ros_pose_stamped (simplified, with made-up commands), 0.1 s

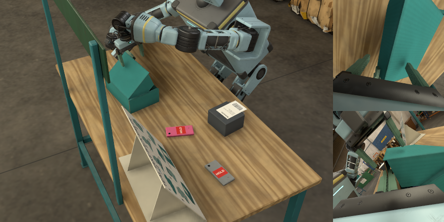R 519 -74 141, -2 100 -1, 83 1 -56, 2. L 545 -21 174, -15 1 -99, 99 0 -15, 100. Base. Camera 1251 1407 1172, -40 -65 -64, -84 55 -3
right_pose: {position: {x: 0.5195, y: -0.0741, z: 0.1407}, orientation: {x: -0.624, y: -0.338, z: -0.325, w: 0.625}}
right_gripper: {position: 0.0021}
left_pose: {position: {x: 0.5447, y: -0.0212, z: 0.1744}, orientation: {x: -0.705, y: -0.705, z: 0.052, w: 0.057}}
left_gripper: {position: 0.0996}
base: {forward: 0.0000, left: 0.0000, turn_left: 0.000}

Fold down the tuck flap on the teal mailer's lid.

right_pose: {position: {x: 0.5194, y: -0.0733, z: 0.1416}, orientation: {x: -0.620, y: -0.337, z: -0.331, w: 0.626}}
right_gripper: {position: 0.0000}
left_pose: {position: {x: 0.5481, y: -0.0213, z: 0.1612}, orientation: {x: -0.705, y: -0.705, z: 0.052, w: 0.054}}
left_gripper: {position: 0.0809}
